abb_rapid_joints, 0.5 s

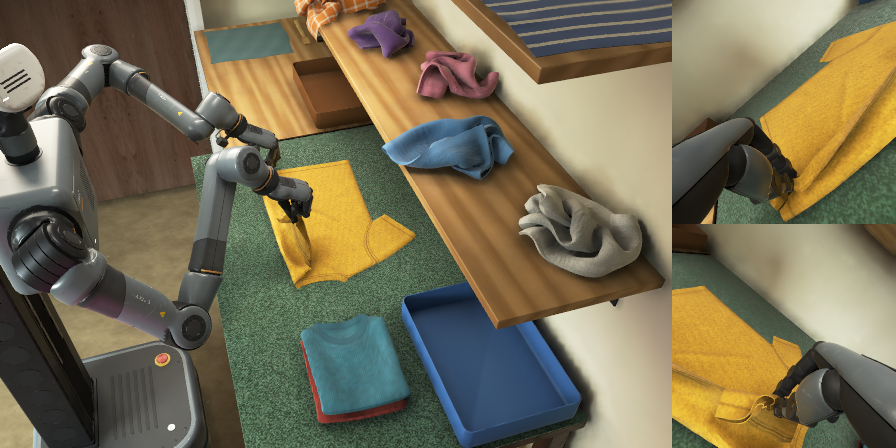R joints 35 14 -32 115 7 -106 45, 562 -54 111, 3 0 -100, 100 -1 3, 0, tips 14 41 124, 24 53 126, 6 45 64, -14 42 56. L joints 41 84 -55 129 44 -56 65, 550 229 48, 2 -1 -100, -100 10 -2, 0, tips 14 -42 124, 24 -50 125, 6 -52 125, -13 -47 121. Torso joints 509. Base. Camera 345 -1099 1070, 21 70 -68, 95 -30 -2
T_ROB_R: MoveAbsJ [34.9,14.5,-31.9,115.4,6.5,-105.5,45.1], vmax, fine, tool0;
T_ROB_R: g_MoveTo 0.0;
T_ROB_R: Set_thumb [14.4,40.9,124.1];
T_ROB_R: Set_index [24.0,53.1,125.5];
T_ROB_R: Set_middle [5.6,44.9,63.6];
T_ROB_R: Set_ring [-13.5,42.5,56.3];
T_ROB_L: MoveAbsJ [40.5,83.7,-55.1,129.3,43.6,-56.1,64.6], vmax, fine, tool0;
T_ROB_L: g_MoveTo 0.0;
T_ROB_L: Set_thumb [14.4,-42.0,123.5];
T_ROB_L: Set_index [23.8,-50.5,124.9];
T_ROB_L: Set_middle [5.6,-51.9,125.0];
T_ROB_L: Set_ring [-12.6,-47.3,121.4];
Set_torso [508.9];
Set_base [0.0,0.0,0.0];

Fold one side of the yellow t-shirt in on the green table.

T_ROB_R: MoveAbsJ [35.7,13.3,-31.9,121.1,6.2,-112.7,45.6], vmax, fine, tool0;
T_ROB_R: Set_thumb [17.7,53.1,119.7];
T_ROB_R: Set_index [23.0,38.9,119.7];
T_ROB_R: Set_middle [5.6,44.4,64.0];
T_ROB_R: Set_ring [-13.4,42.4,56.6];
T_ROB_L: MoveAbsJ [39.7,86.9,-53.9,132.6,44.6,-56.1,65.6], vmax, fine, tool0;
T_ROB_L: Set_thumb [21.7,-76.2,105.5];
T_ROB_L: Set_index [21.9,-28.1,114.4];
T_ROB_L: Set_middle [5.6,-39.9,118.9];
T_ROB_L: Set_ring [-12.1,-47.3,121.4];
